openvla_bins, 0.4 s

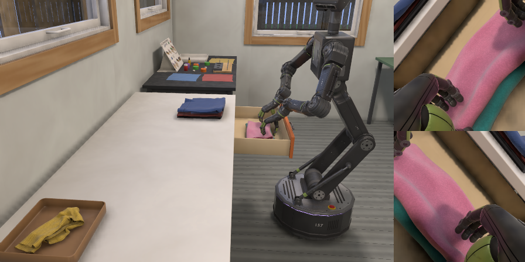R 467 -64 2341, -1 90 43, -99 4 -11, 45, tips 15 17 125, 21 78 126, 4 75 125, -13 78 122, -29 79 110. L 447 14 2147, -2 95 32, 92 14 -37, 42, tips 16 -22 125, 21 -79 125, 4 -80 125, -13 -79 122, -27 -83 110. Base. Camera 1534, 0 -93 -38

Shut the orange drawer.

129 126 127 128 128 128 144 128 131 128 128 127 128 128 130 128 128 129 128 128 130 128 129 126 127 128 128 128 145 128 130 128 128 128 128 128 129 128 128 128 128 128 128 128 128 128 128
